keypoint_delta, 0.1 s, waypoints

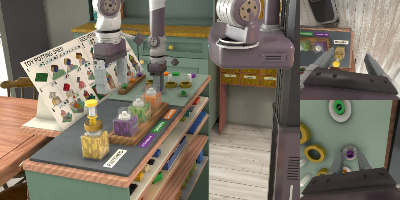R 14 638 1802, 1 100 0, -36 0 -93, 42. L -122 380 1129, -1 100 0, -48 0 -88, 94. Base. Camera 1534, -2 36 93, 100 4 0

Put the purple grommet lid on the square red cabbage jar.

R500499500490500472511500528 L500500500 B500500500
